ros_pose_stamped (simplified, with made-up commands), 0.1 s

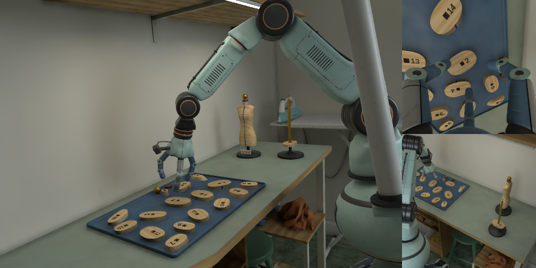R 488 251 90, 27 5 -96, 68 -72 15, 77, tips 0 -46 147, 40 23 146, -40 23 147. Base. Camera -169 979 419, 58 -79 -19, -81 -58 -9
pose: {position: {x: 0.4884, y: 0.2512, z: 0.0901}, orientation: {x: 0.917, y: 0.373, z: 0.136, w: 0.026}}
gripper: {position: 0.0767}
thumb: {thumb_x: 0.0000, thumb_y: -0.0463, thumb_z: 0.1467}
index: {index_x: 0.0401, index_y: 0.0234, index_z: 0.1464}
middle: {middle_x: -0.0400, middle_y: 0.0233, middle_z: 0.1468}
base: {forward: 0.0000, left: 0.0000, turn_left: 0.000}

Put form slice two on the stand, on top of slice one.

pose: {position: {x: 0.4889, y: 0.2564, z: 0.0841}, orientation: {x: 0.919, y: 0.368, z: 0.139, w: 0.021}}
gripper: {position: 0.0772}
thumb: {thumb_x: 0.0000, thumb_y: -0.0465, thumb_z: 0.1467}
index: {index_x: 0.0404, index_y: 0.0237, index_z: 0.1464}
middle: {middle_x: -0.0403, middle_y: 0.0235, middle_z: 0.1469}
